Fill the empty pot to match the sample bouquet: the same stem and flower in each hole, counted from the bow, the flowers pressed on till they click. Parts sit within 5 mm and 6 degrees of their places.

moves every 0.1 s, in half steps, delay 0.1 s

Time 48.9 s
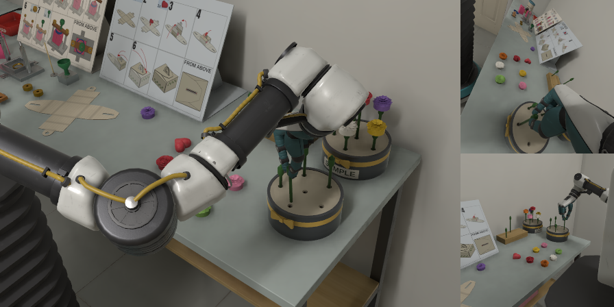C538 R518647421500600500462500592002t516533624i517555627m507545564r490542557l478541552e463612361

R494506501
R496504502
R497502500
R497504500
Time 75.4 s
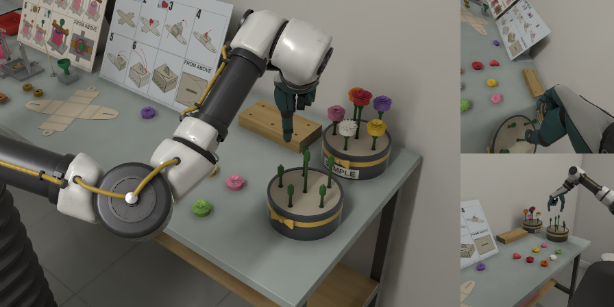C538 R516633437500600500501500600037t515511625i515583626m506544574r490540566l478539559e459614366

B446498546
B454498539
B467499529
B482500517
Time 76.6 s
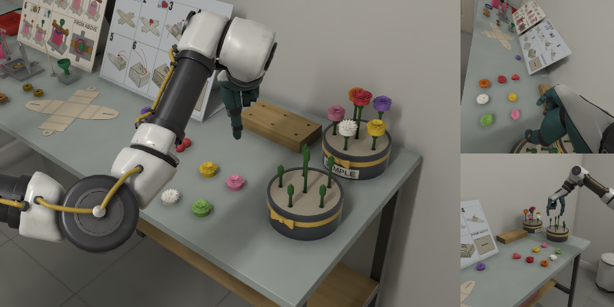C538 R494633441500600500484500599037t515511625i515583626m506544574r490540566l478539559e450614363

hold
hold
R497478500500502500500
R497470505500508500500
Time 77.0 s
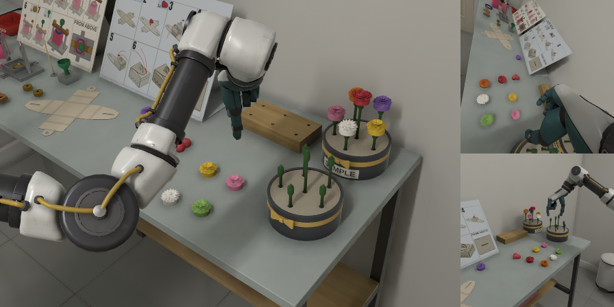C538 R494634441500600500484500599037t515511625i515583626m506544574r490540566l478539559e450615364

R494506515500516500500
R494558525500524500500
R495590528500530500500
R496596529501532498500
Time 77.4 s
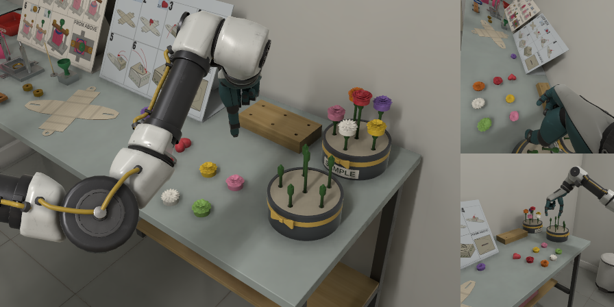C538 R494636444499600500494500600037t515511625i515583626m506544574r490540566l478539559e449617365

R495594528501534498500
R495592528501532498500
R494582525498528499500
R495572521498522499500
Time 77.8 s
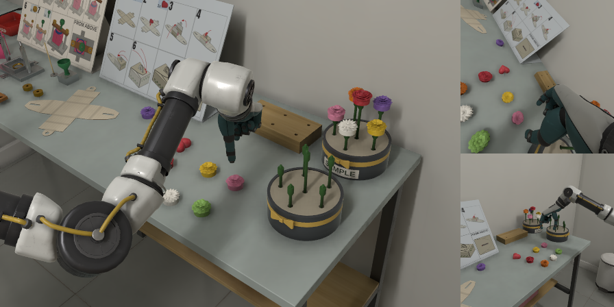C538 R494656450500600501518500598037t515511625i515583626m506544574r490540566l478539559e443629366

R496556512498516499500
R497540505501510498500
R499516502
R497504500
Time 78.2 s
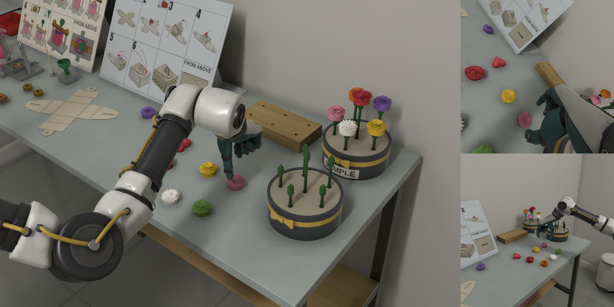C538 R493669453500600500529500596037t515511625i515583626m506544574r490540566l478539559e438637369

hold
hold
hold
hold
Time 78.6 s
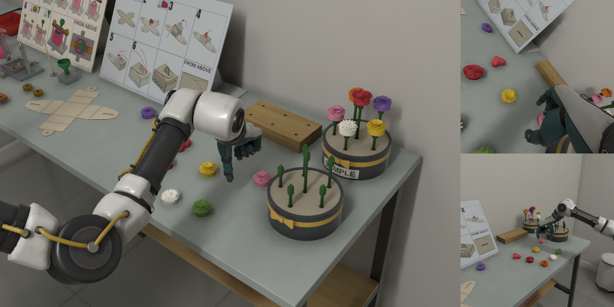C538 R493670453500600500530500595037t515511625i515583626m506544574r490540566l478539559e437638370

hold
R501470498500506500500
R507450500500514500500
R532460503500524500500
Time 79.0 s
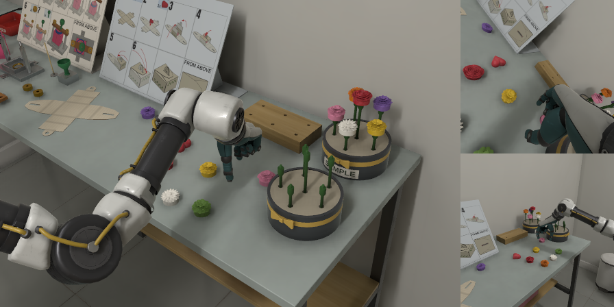C538 R493668453500600500531500595037t515511625i515583626m506544574r490540566l478539559e437637370

R554490507500534500500
R565510509500536500500
R559514510498534499500
R541520505498524499500
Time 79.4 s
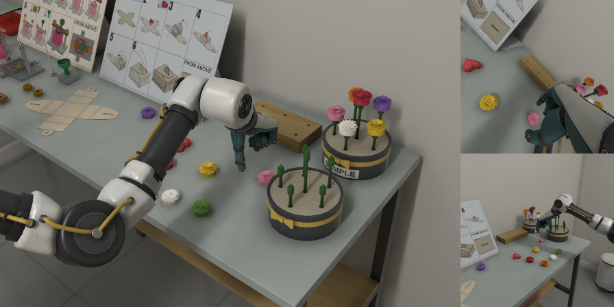C538 R503665455500600500550500587037t515511625i515583626m506544574r490540566l478539559e438636378

R522522501500516497500
R508516499501508498500
hold
hold
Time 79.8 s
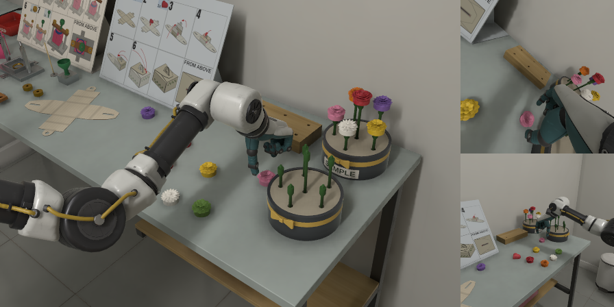C538 R509669455500600500561500580037t515511625i515583626m506544574r490540566l478539559e436636384

hold
R500518500t500504500i500497500
R503540500
R503546500t500504500i500496500
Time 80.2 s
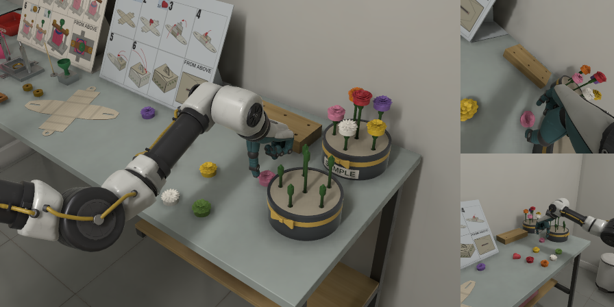C538 R510672456500600500561500580034t515513625i515581626m506544574r490540566l478539559e436636384

R501534498t500504500i500494500
R498518499t500504500
R497508498t500504500i500493500
Rt500504500i500492500
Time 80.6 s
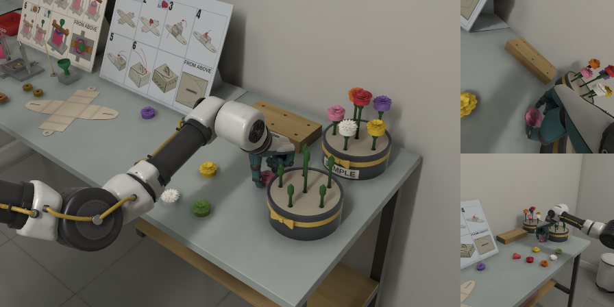C538 R511679456500600500561500580027t515518625i515575626m506544574r490540566l478539559e435637385

Rt500505500i500492500
Rt500502499i501495499
Rt500507499i501492498m500500499r500500499l500500499
Rt501512498i502488497m500500497r500500497l501500497
